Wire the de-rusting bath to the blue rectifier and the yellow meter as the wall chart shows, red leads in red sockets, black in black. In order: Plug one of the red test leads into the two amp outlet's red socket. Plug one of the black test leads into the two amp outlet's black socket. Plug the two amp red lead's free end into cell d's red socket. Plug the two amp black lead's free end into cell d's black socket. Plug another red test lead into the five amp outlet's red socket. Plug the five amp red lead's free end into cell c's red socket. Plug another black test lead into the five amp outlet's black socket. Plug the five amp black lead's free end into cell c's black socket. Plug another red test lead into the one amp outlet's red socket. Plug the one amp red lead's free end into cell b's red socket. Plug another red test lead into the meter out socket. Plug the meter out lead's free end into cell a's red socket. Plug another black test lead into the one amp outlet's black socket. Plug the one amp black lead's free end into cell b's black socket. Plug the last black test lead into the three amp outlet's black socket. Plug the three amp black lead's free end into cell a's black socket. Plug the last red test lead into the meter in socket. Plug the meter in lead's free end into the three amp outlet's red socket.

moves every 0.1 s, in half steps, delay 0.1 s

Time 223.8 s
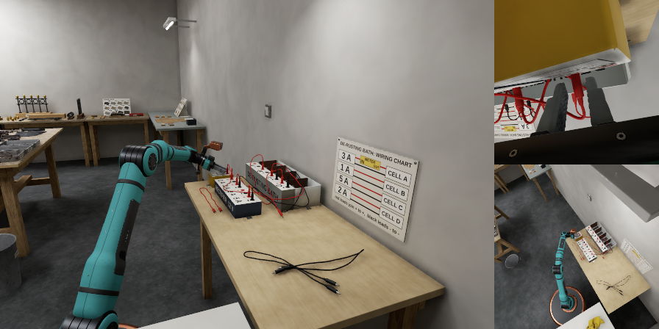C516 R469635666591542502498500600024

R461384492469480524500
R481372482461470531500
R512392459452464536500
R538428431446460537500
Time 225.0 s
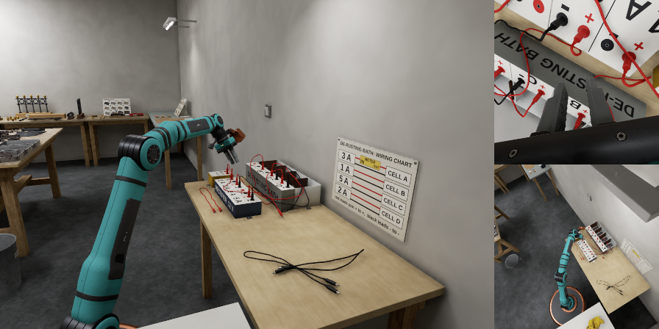C516 R488614627546589493424543548024

R588518383486448545500
R588516383491446544500
R588514383498446542500
R588514386505446539500
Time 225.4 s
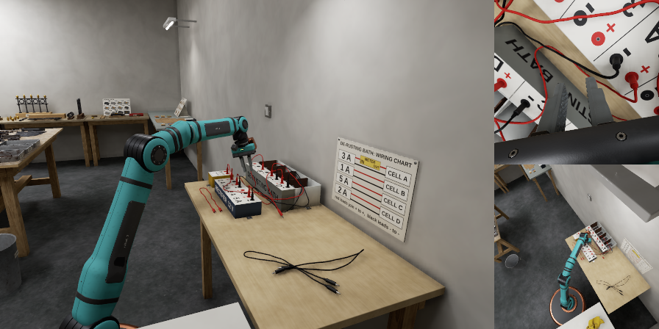C516 R507618603518598494402518510024

R590516387512446537500
R590516387519444535500
R590516387525444530500
R590514387530446526500
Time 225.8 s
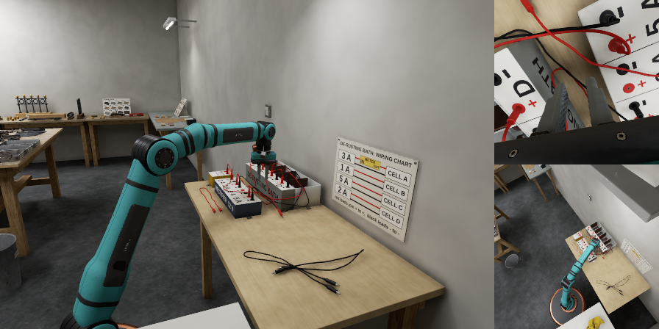C516 R524622582494600505403496475024

R590514390537446521500
R588520396539448518500
R568544419537456511500
R543564448532466505500
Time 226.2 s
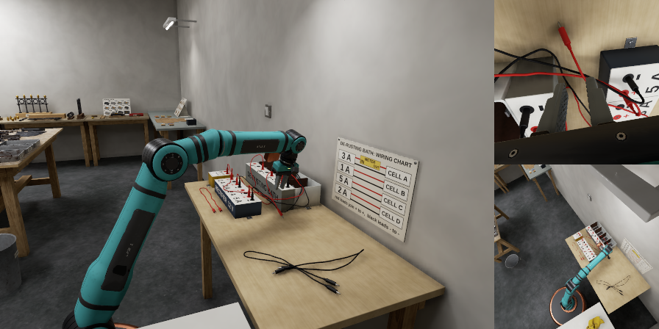C516 R539625564478595521417493445024

R513568480520480500500
R497554498
R491530505502498501500
hold
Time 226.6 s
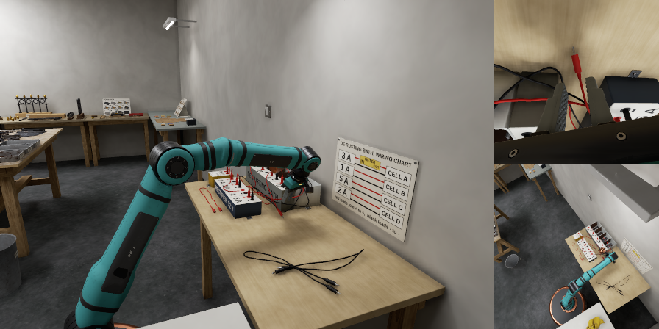C516 R544636558471591532427501432024

R499500502500500500500
hold
R498496499
hold
hold
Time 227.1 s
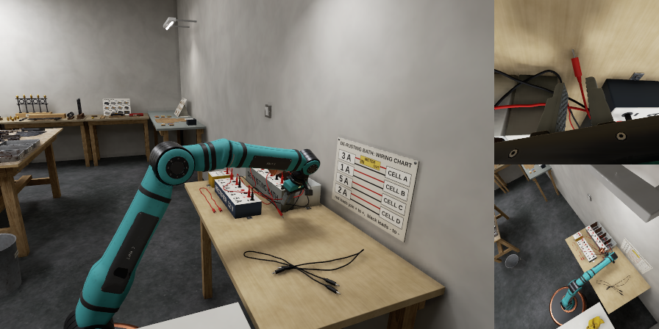C516 R544638558471590532427500432024

R497498500
hold
hold
hold
